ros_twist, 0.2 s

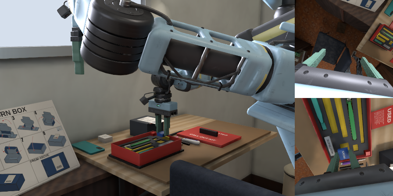R 548 -148 88, 0 0 -100, 97 -24 0, 29. L 490 296 375, 1 0 -100, 0 -100 0, 110. Base. Camera 3 867 438, 51 -84 -19, -86 -52 -1

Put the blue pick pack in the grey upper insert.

right_twist: {linear: {x: 0.021, y: 0.014, z: -0.056}, angular: {x: 0.00, y: -0.01, z: -0.02}}
right_gripper: {position: 0.026}
left_twist: {linear: {x: 0.000, y: 0.000, z: 0.000}, angular: {x: 0.00, y: 0.00, z: 0.00}}
left_gripper: {position: 0.110}
cmd_vel: {linear: {x: 0.000, y: 0.000}, angular: {z: 0.00}}
